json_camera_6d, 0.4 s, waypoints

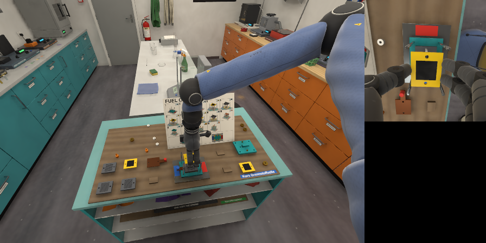R 42 170 744, 2 75 66, 13 65 -75, 51, tips 0 -35 176, 15 38 178, -15 39 178. Base. Head -4 42. Camera 756, 0 -74 -67
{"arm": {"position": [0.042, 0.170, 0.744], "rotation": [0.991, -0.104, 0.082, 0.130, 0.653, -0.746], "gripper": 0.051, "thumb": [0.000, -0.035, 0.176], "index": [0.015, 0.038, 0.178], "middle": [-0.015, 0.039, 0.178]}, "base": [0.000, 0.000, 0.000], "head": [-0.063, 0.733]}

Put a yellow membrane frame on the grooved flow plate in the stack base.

{"arm": {"position": [0.043, 0.183, 0.755], "rotation": [0.991, -0.104, 0.083, 0.131, 0.655, -0.744], "gripper": 0.036, "thumb": [0.000, -0.027, 0.174], "index": [0.015, 0.030, 0.176], "middle": [-0.015, 0.031, 0.177]}, "base": [0.000, 0.000, 0.000], "head": [-0.066, 0.733]}
